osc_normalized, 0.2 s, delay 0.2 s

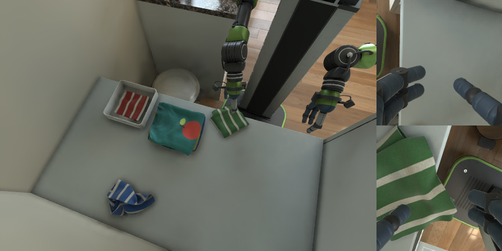R 270 -154 42, 10 6 -99, -86 -49 -12, 66, tips 0 -42 146, 12 41 147, -12 41 147. L 282 147 127, 42 7 -91, 89 14 42, 33, tips 0 25 146, 12 -24 147, -12 -25 147. Base. Camera 709 -109 831, -32 -20 -93, -43 90 -5

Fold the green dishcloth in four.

[0.103, -0.065, 0.010, -0.028, 0.050, -0.061, -0.17, 0.000, -0.016, 0.000, 0.000, 0.015, 0.000, 0.000, 0.015, 0.000, 0.000, 0.000, 0.000, 0.000, 0.000, 0.000, 0.48, 0.000, 0.000, 0.000, 0.000, 0.000, 0.000, 0.000, 0.000, 0.000, 0.000, 0.000, 0.000]
